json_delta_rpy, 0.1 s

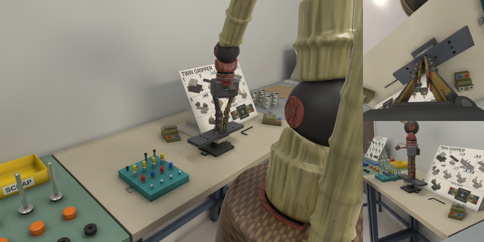R 413 -352 93, 0 -1 -100, 66 75 -1, 8. Camera -35 507 504, 55 -74 -38, -80 -60 1

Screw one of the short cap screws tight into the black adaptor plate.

{"arm": {"position": {"x": 1.5, "y": 0.5, "z": -0.1}, "rotation": {"roll": 0.0, "pitch": -0.1, "yaw": -12.6}, "grip": 0.00}}
